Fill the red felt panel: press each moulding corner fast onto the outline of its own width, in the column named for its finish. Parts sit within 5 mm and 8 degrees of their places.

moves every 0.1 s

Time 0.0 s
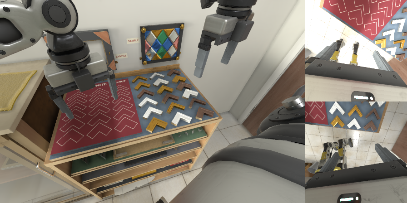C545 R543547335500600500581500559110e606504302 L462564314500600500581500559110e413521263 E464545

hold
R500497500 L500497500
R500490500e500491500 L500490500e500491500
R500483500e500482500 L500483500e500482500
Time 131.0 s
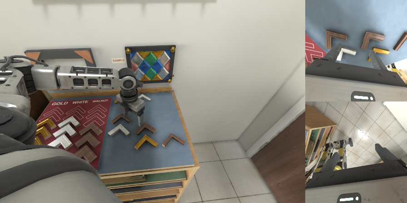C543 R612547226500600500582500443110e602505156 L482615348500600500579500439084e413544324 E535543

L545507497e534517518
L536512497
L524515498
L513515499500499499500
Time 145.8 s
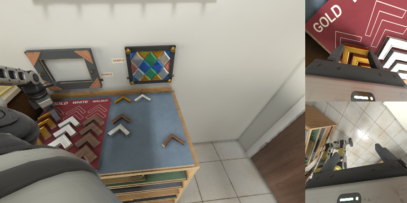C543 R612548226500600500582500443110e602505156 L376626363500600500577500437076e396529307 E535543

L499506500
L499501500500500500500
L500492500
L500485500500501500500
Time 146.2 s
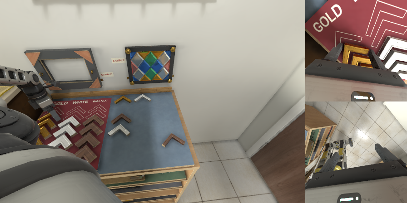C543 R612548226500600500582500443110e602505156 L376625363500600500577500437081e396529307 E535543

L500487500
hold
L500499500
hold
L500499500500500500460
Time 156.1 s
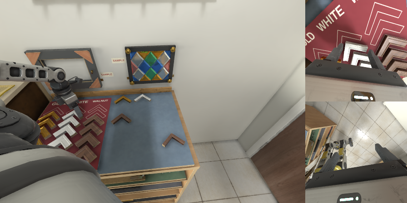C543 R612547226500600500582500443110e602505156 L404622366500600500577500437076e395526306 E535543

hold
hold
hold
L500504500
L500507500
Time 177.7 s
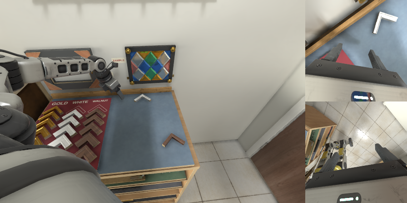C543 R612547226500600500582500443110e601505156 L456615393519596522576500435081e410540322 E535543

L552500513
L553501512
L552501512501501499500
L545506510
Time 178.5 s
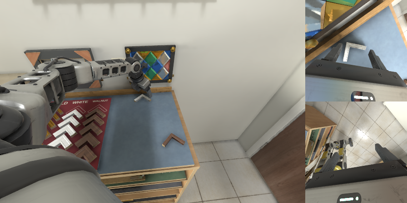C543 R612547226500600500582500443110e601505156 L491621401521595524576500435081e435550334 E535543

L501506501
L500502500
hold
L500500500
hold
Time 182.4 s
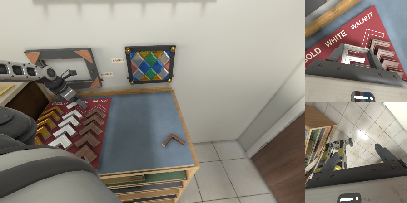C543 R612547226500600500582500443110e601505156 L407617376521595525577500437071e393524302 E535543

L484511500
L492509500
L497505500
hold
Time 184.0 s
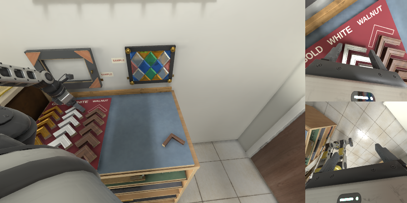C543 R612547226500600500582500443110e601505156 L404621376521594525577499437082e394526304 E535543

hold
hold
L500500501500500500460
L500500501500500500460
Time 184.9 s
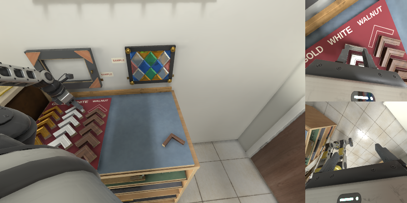C543 R612547226500600500582500443110e601505156 L404621376521594525578499437040e394527304 E535543

L500505500
L500502500
L500502500
hold
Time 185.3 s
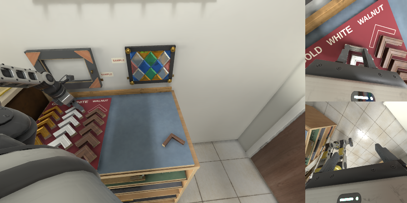C543 R612547226500600500582500443110e601505156 L403623376521594525578499437040e394527305 E535543

L500502500
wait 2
L500504500
L500507500
L500511499
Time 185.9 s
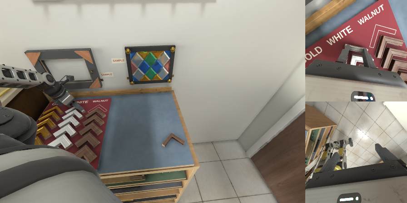C543 R612548226500600500582500443110e601505156 L403624377521594526578500437039e394528306 E535543

hold
L501511499
hold
hold
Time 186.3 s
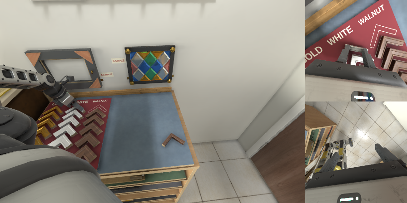C543 R612548226500600500582500443110e601505156 L403624377520594527578501437039e394527306 E535543

L500500499
L502489499
L507481498
L515480495499500500500
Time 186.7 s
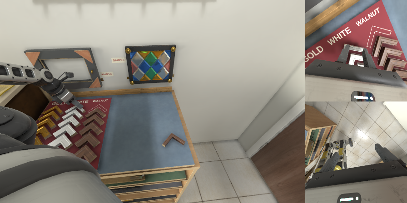C543 R612547226500600500582500443110e601505156 L405618375521595525578500437040e393525303 E535543

L527486491499500501500
L537492488498500502540
L546496485497500502540
L551499483497500502540
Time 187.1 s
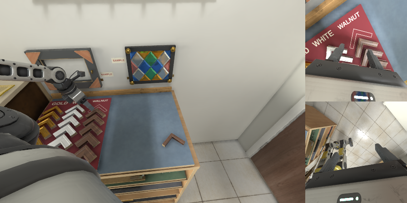C543 R612547226500600500582500443110e601505156 L420615371518596523577500437070e392522301 E535543

L553500482497500502515
L552500482497500502500
L552500481497500502500
L552500481496499502500
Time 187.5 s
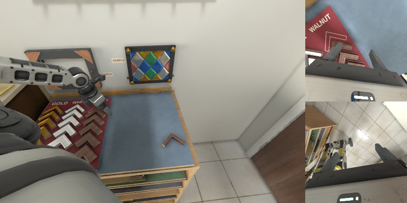C543 R612547226500600500582500443110e601505156 L446615361515597518577500436085e395524305 E535543

L552501481496499503500
L552501481496500503500
L552500481496500502500
L552500481497500502500
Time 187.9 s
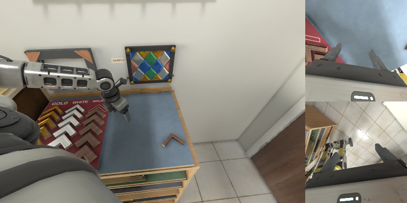C543 R612547226500600500582500443110e601505156 L469615353510599512578500437085e401534315 E535543

L551500481497500503500e530526526
L551500481496500503500e536524527
L552500481496500503500e540523526
L552501480496499502500
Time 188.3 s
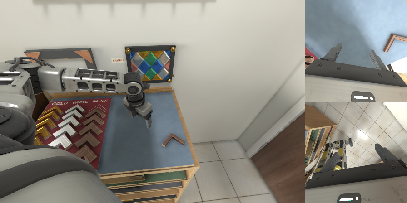C543 R612547226500600500582500443110e602505156 L492615345506600507578500437085e416545326 E535543

L552500481497500502500
L552500481497500502500
L552500482497500502500
L551502482497500502500
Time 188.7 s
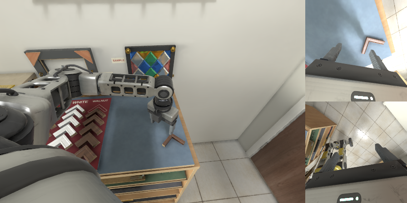C543 R612547226500600500582500443110e602505156 L512615338503600503578500437085e438555333 E535543

L545507484498500502500
L536512488499500501500
L524515492499500500500
L514516495499500500500
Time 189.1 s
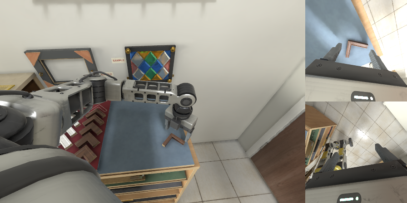C543 R612547226500600500582500443110e601505156 L528620332500600500578500438085e455560334 E535543

L506512498
L502506500
hold
L499501500
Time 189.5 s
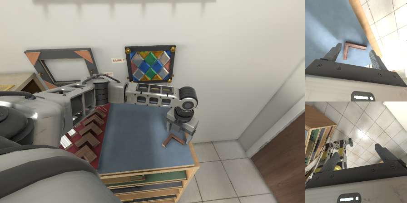C543 R612547226500600500582500443110e602505156 L529623332500600500578500438085e457562333 E535543

hold
hold
L500508500e501500500
L500516500
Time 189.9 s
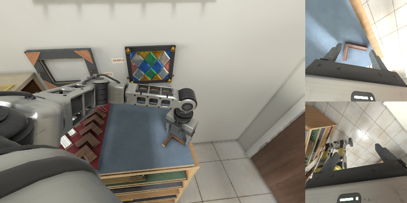C543 R612547226500600500582500443110e602505156 L529626332500600500578500438085e457562333 E535543

L500516501
L500511500
L500506500
L500502500
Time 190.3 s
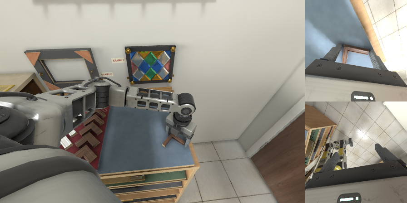C543 R612547226500600500582500443110e602505156 L529630332500600500578500438085e458564332 E535543

hold
L500499500500500500476
hold
hold
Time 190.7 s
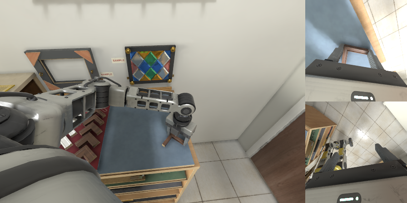C543 R612547226500600500582500443110e602505156 L529630332500600500578500438071e458564332 E535543

L500500500
L500499500
L499490501
L496480502
L488473505
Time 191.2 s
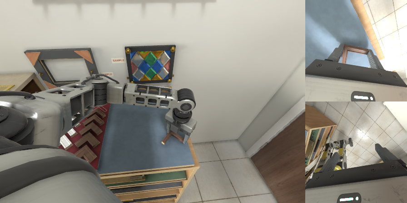C543 R612547226500600500582500443110e601505156 L528624332500600500578500437071e456562333 E535543

L480471509
L469477516
L459486520
L454495522
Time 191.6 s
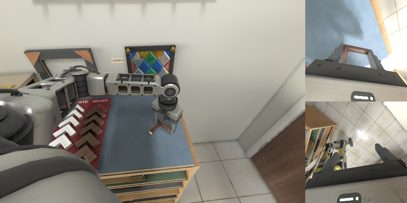C543 R612547226500600500582500443110e602505156 L513615340501600500578500438071e443556334 E535543

L453499522e459484494
L453500522
L454500523
L454500523
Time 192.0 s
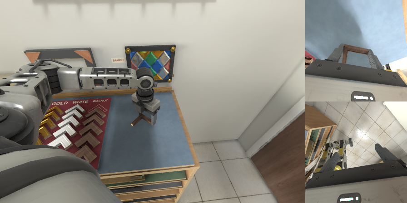C543 R612547226500600500582500443110e602505156 L492615350501600500578499437071e425549330 E535543

L453500523
L453500523500501501500
L453500523
L453500522
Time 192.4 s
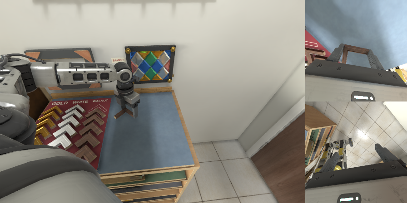C543 R612547226500600500582500443110e602505156 L471615360500600500577500437071e413543324 E535543

L453500523
L453500523
L454500523
L454500523
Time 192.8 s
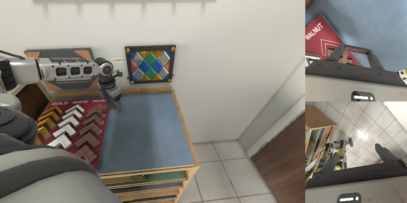C543 R612547226500600500582500443110e602505156 L451615370500600500578500437071e406538319 E535543

L454501522
L459504519
L467508516
L477511511
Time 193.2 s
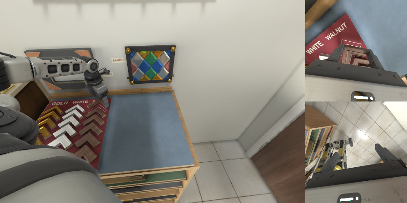C543 R612547226500600500582500443110e602505156 L434617377500600500578500437071e404537317 E535543

L486512507
L493510503
L498506501
hold
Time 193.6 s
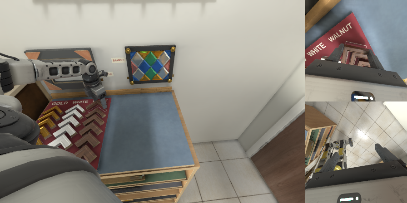C543 R612547226500600500582500443110e602505156 L432621379500600500577500437071e405538318 E535543

L500501500
hold
L500500500
L500500500
L500505500500500499500
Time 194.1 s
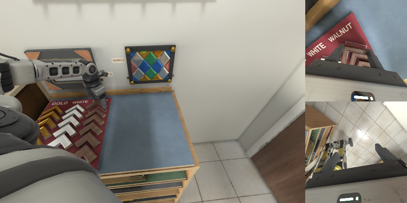C543 R612547226500600500582500443110e602505156 L432621379500600500577500437071e405538318 E535543

L500511499
L501513499
L500511500500500500510
L500506500
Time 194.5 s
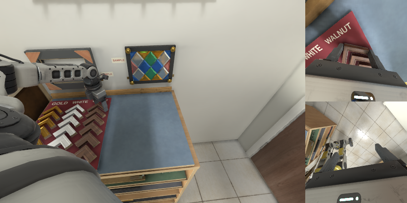C543 R612547226500600500582500443110e602505156 L432625378500600500578499437076e406540319 E535543

L500500500
L500492500
L500485501
L500488501501501500500
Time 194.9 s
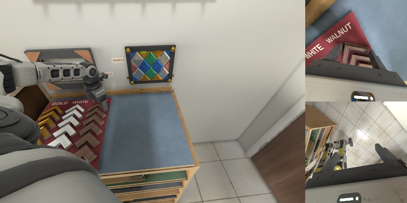C543 R612547226500600500582500443110e602505156 L432623379501600500577500437081e405539318 E535543

L500494500
hold
hold
L500500500499500500460
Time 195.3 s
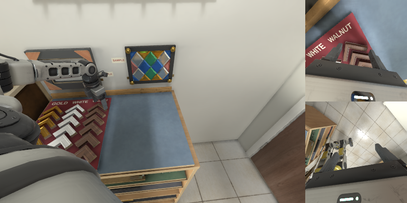C543 R612547226500600500582500443110e602505156 L432622379500600501577500436081e405538318 E535543

hold
hold
hold
L500501500
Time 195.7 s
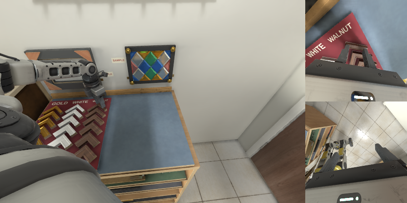C543 R612547226500600500582500443110e602505156 L432622379500600500577499436041e405538318 E535543

L500504500
L500507500
L500505500
L500503500
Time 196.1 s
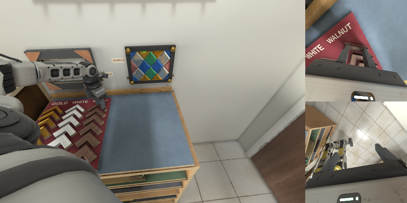C543 R612547226500600500582500443110e602505156 L432624379500600500577499436041e405539318 E535543

hold
L500501500
L500501500
L500501500
L500502500
L500503500
L500507500
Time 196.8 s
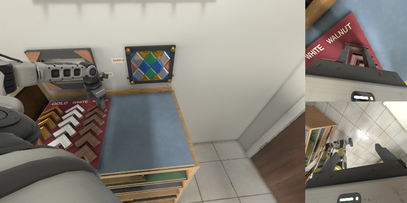C543 R612547226500600500582500443110e601505156 L432624379500600500577500436041e405540319 E535543

L500510500500500500500
L500511499
hold
hold
L500500499
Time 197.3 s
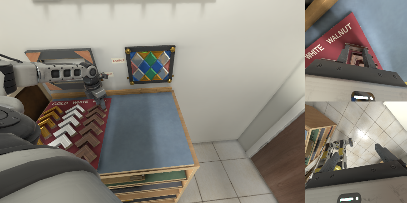C543 R612547226500600500582500443110e601505156 L431624379500600501577500436041e405540319 E535543

L500489499
L500479500
L500474500
L500476500
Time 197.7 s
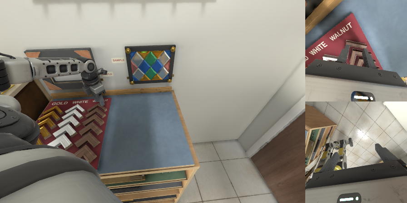C543 R612547226500600500582500443110e601505156 L432617379500600500577500436041e404537317 E535543

L500477499
L498470497
L498463493500500500540
L496459487500500500540
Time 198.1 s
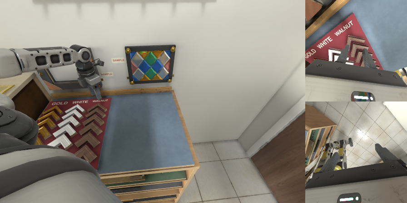C543 R612547226500600500582500443110e601505156 L431603377500600500577500436046e400532314 E535543

L493460479500500500540
L489470469500500500533e481479473
L487483459
L485493454
